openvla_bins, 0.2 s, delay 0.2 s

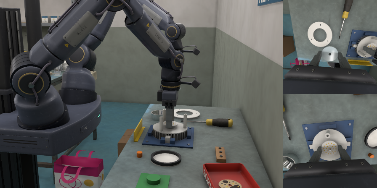R 103 99 1089, 0 97 24, -19 24 -95, 55. L 136 -34 1269, 0 97 24, -19 24 -95, 55. Base. Camera 415, 0 -97 -24

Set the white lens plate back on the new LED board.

128 128 128 128 128 127 121 128 128 128 128 128 128 114 128 128 128
